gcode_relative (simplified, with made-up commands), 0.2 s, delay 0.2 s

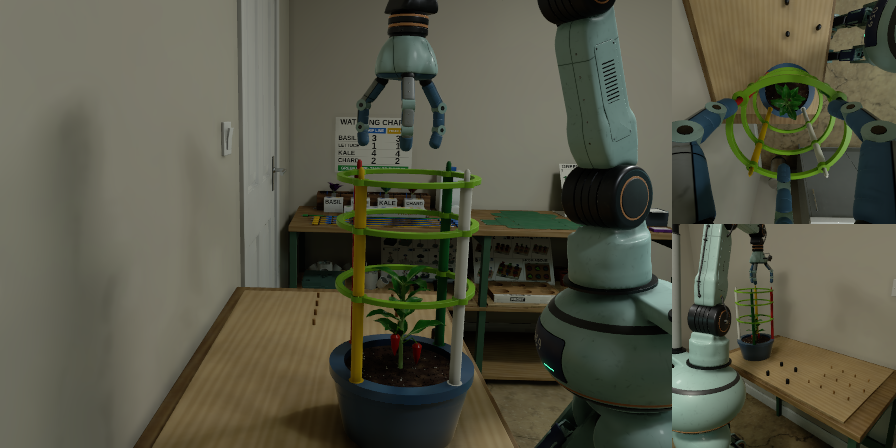R 379 197 1223, 1 0 -100, -87 50 -1, 110, tips 0 -66 147, 54 31 147, -53 30 147. Base. Camera 458 1079 1257, 2 -98 -19, -100 -3 2

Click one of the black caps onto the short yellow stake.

G91 G1 X2.3 Y-48.2 Z0.5 A0.4 B0.0 C-1.7 S81.3
M100 (thumb) 0.0 4.5 0.0
M100 (index) -6.1 -3.9 0.0
M100 (middle) 5.5 -3.7 0.0
